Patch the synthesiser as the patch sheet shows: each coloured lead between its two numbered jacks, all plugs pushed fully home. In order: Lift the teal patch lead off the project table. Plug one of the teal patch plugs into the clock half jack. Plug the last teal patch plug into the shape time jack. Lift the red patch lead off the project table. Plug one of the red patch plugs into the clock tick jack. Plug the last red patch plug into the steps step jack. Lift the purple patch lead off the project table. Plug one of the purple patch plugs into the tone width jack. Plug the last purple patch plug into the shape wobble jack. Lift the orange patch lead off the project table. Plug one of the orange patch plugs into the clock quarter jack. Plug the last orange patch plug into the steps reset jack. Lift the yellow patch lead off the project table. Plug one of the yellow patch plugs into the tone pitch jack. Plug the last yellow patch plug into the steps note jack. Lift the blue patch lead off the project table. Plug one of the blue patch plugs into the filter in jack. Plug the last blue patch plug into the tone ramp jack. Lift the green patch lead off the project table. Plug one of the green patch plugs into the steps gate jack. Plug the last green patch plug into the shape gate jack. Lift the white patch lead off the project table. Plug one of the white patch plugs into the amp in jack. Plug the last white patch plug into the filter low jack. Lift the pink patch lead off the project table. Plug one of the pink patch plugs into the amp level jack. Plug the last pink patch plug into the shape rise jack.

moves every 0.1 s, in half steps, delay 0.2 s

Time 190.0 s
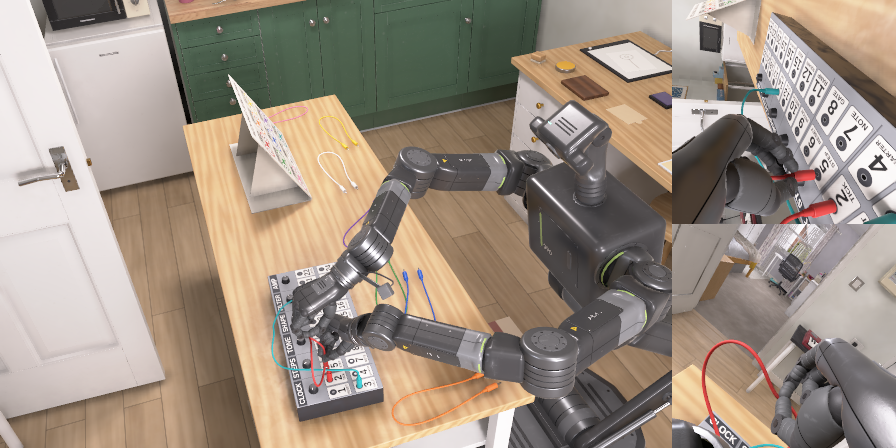C539 R468750468470594483417466455000t518540607i519551608m507545563r489543556l478542551e530719562 L475778479441580485524500403000t515460624i524443625m507448624r490460563l479461557e577730430

L502506499t502484494i498510497r500500497l500500498
L503510497l500500498
L501516496t503482493i498511496m500507496r500499498l500499498
L501522496t503480492i498512495m500508496r500499498l500499498
L501526496
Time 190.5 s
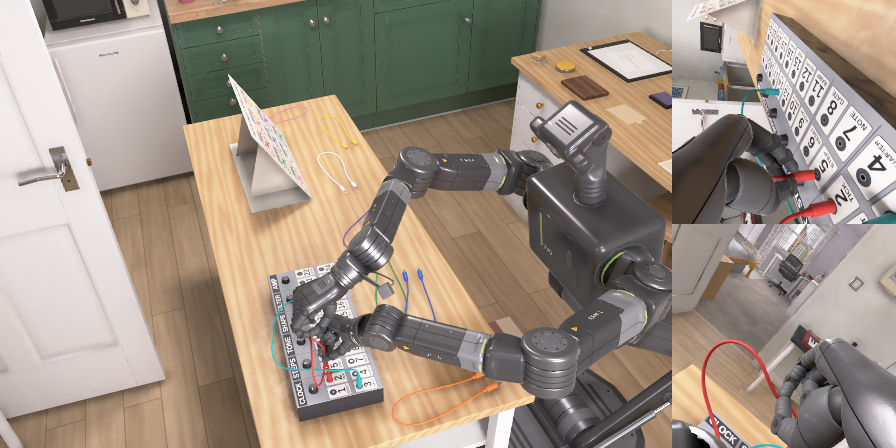C539 R468750468470594483417465455000t518540607i519551608m507545563r489543556l478542551e530719562 L475779479441580486524500403000t514460624i523443626m506448624r490460559l479460553e577730430

L501530496r500499499l500499499
L501534496l500499499
L501538496
L501532498r499499499
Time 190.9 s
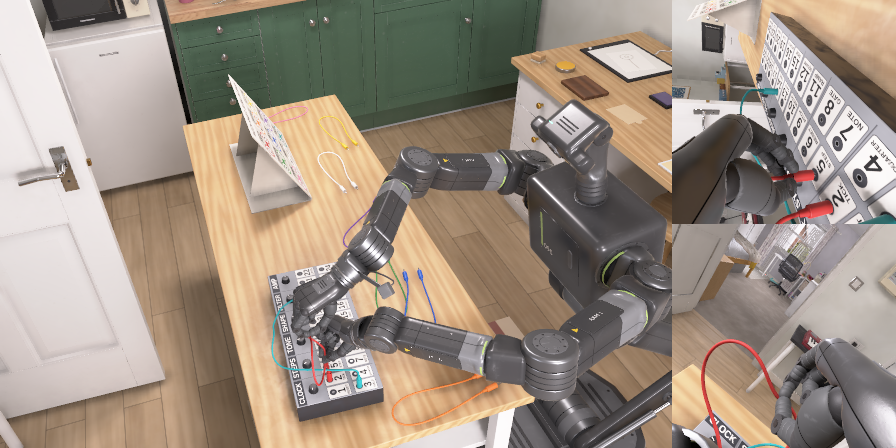C539 R468750468470594483417465455000t517540607i519551608m507545563r489543556l478542551e530719562 L475780479440579486524501403000t513460624i524444625m507448624r490459557l478459551e577732430

L501532498
hold
L502528499
hold
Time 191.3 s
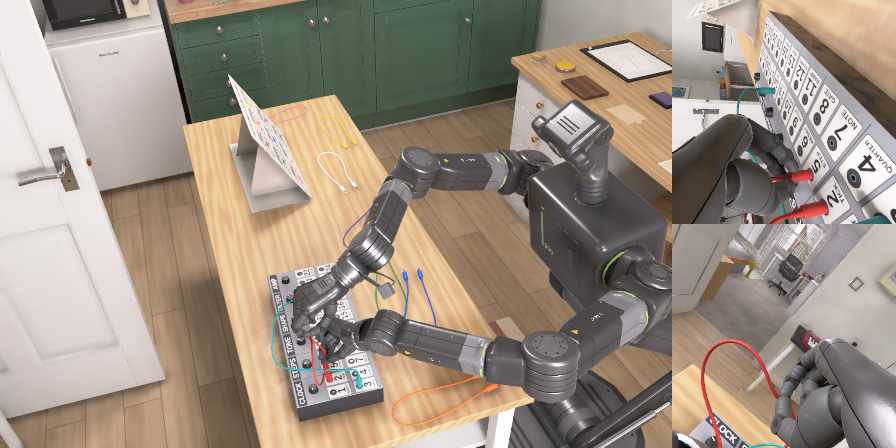C539 R468750468470594483417465455000t517540607i519551608m507545563r489543556l478542551e530719562 L475781479440579486524501403000t510460623i524444625m507450624r490458556l478458551e577733430

Rt503519487i504484487m500500501l500500501 L503520497t507483494i498509497m499504498r500499500l500500501
Rt500503498i500500497m500499505r500500502l500500503 L503506497t507495498i499501499m500496500r500500503l500500503
R501502502t498483503i497521502m499499510r500498505l500499505 L503498497t506508501i500493500m500487502r500502508l501502506
Rt498474502i496527502m499500507r501498509l501498505 Lt505513501i500491500m500484502r500502506l501503507
Rt498473502i496527502m500500503 L506496502t505515501i500491500m500485502
